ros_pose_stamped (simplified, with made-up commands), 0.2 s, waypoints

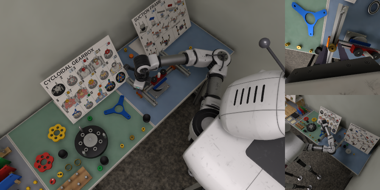R 624 -31 155, 0 0 -100, 45 -89 0, 33. Base. Camera 218 385 1227, 31 -33 -89, -71 -71 1
pose: {position: {x: 0.6235, y: -0.0312, z: 0.1551}, orientation: {x: 0.972, y: 0.233, z: 0.001, w: 0.000}}
gripper: {position: 0.0333}
base: {forward: 0.0000, left: 0.0000, turn_left: 0.000}

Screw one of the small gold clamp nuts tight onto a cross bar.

pose: {position: {x: 0.6236, y: -0.0311, z: 0.1552}, orientation: {x: 0.973, y: 0.232, z: 0.001, w: 0.000}}
gripper: {position: 0.0003}
base: {forward: 0.0000, left: 0.0001, turn_left: 0.000}
